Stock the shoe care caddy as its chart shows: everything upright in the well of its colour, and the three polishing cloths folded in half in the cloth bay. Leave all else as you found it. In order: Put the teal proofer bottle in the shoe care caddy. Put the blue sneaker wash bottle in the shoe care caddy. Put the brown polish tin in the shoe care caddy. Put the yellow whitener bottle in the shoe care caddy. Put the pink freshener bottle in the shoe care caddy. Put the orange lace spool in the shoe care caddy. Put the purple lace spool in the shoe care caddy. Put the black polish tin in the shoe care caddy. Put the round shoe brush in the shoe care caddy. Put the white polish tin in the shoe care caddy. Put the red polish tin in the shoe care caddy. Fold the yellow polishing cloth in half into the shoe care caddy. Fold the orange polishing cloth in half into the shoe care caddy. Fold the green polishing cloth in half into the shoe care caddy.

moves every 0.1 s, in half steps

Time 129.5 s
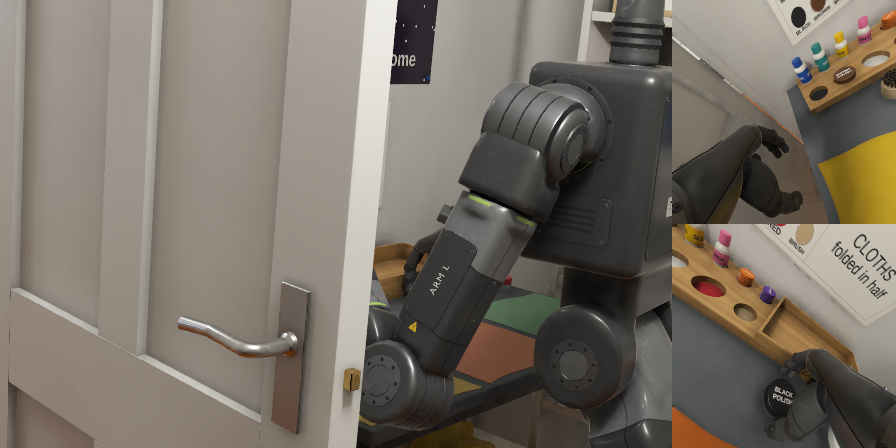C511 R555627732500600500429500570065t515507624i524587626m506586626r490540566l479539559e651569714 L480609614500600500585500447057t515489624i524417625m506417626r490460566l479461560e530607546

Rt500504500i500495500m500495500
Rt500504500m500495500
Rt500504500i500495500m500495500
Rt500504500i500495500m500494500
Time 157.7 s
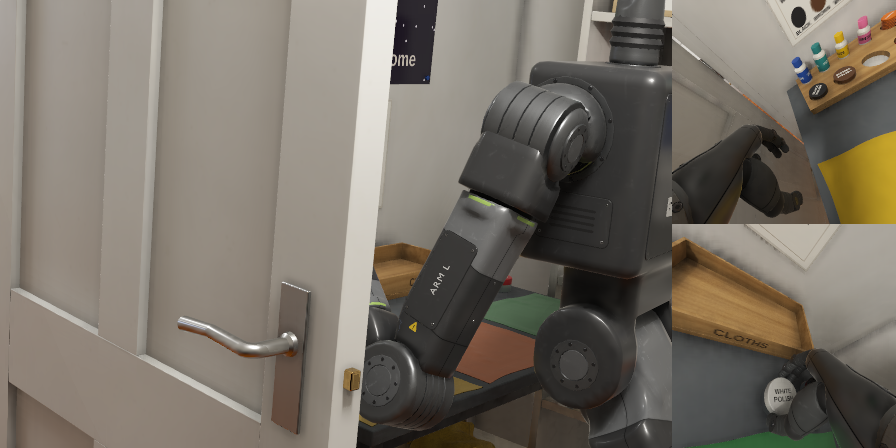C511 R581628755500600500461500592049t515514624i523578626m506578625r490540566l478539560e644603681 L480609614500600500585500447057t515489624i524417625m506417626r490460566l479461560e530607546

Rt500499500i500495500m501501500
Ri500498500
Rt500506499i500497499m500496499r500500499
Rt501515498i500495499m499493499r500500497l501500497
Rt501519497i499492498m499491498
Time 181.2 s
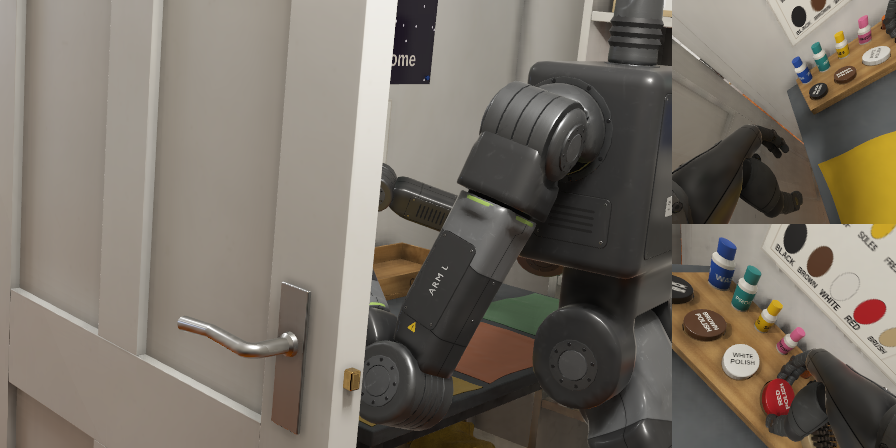C511 R499625712499600499413500549046t515512625i524573625m506574625r490543556l478542551e598591694 L479609614500600500585500447057t515489624i524417625m506417626r490460566l479461560e530607546

Rt500499500
Rt500499500i500502500m500502500
Rt500498500i500503500m500502500
Rt500495500i500507500m500507500r500499501l500499501
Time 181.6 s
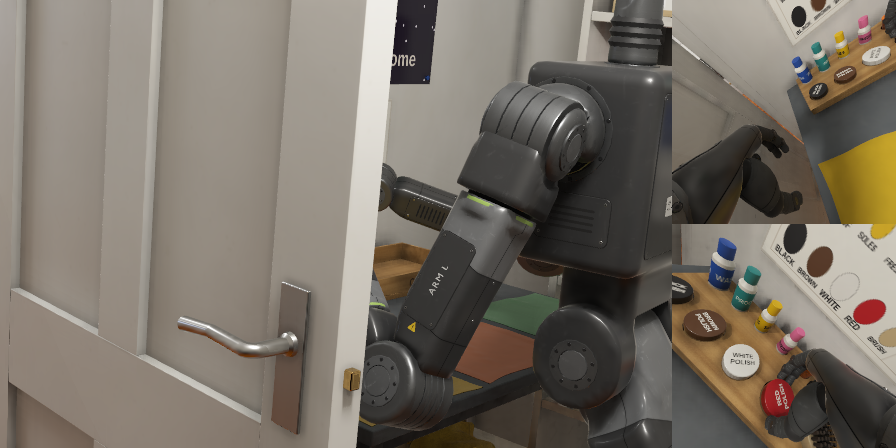C511 R499625712499600499413500549051t515510625i524576626m506576626r490543556l478542551e598591694 L479609614500600500585500447057t515489624i524417625m506417626r490460566l479461560e530607546

Rt500493500i500511500m500511500r500499502
Rt500496500r500498506l500499504
Rt500501500r500499504l501499504
Rt500502500l501499506
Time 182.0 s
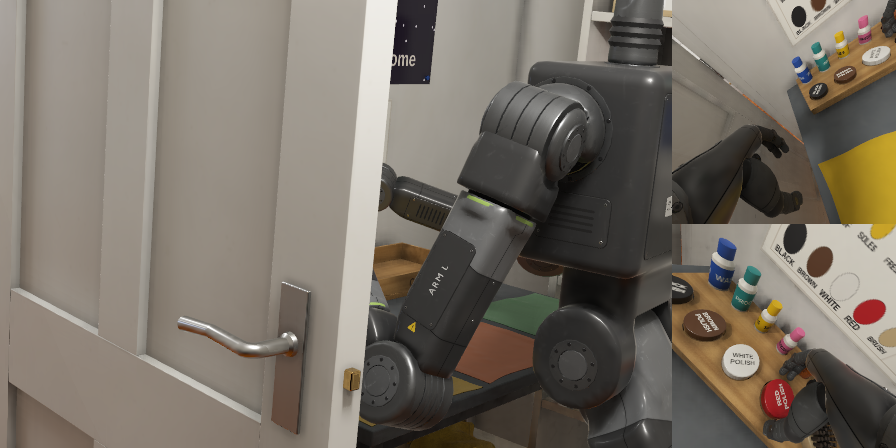C511 R499625712499600499413500549066t515505625i524586626m506586626r490541560l478540554e598591694 L479609614500600500585500447057t515489624i524417625m506417626r490460566l479461560e530607546

Rr500498503
Rr500498503l500499504
Rr500499503l500500502
Rr500500502
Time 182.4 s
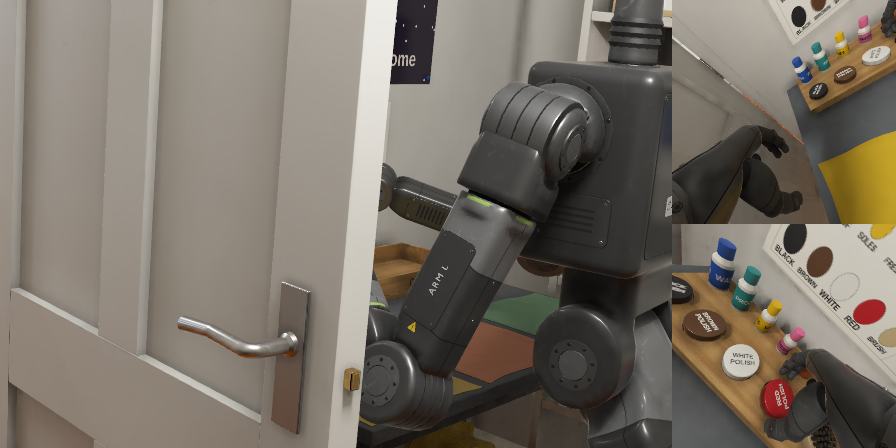C511 R499625712499600499413500549065t515507625i524586626m506587626r490539564l478539559e598591694 L479609614500600500585500447057t515489624i524417625m506417626r490460566l479461560e530607546

hold
R502494499r500501502
R502486499
R500474498
R500460500
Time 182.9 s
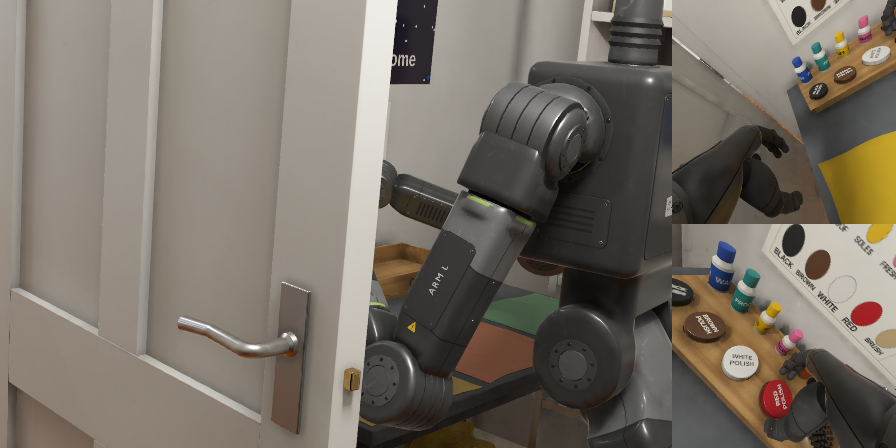C511 R500622712499600499413500549065t515507625i524586626m506587626r490540566l478539559e598591694 L479609614500600500585500447057t515489624i524417625m506417626r490460566l479461560e530607546

R501448496
R504434493
R508436473e493486511
R514446448500502500500e496496501
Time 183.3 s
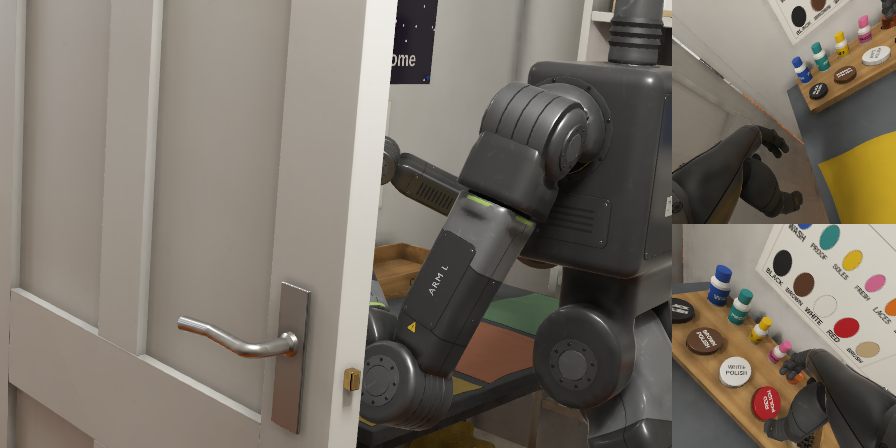C511 R500611710499600500413499549065t515507625i524586626m506587626r490540566l478539559e596588696 L479609614500600500585500447057t515489624i524417625m506417626r490460566l479461560e530607546

R519460420e496508489
R521468408500504498500
R521472410
R519478418
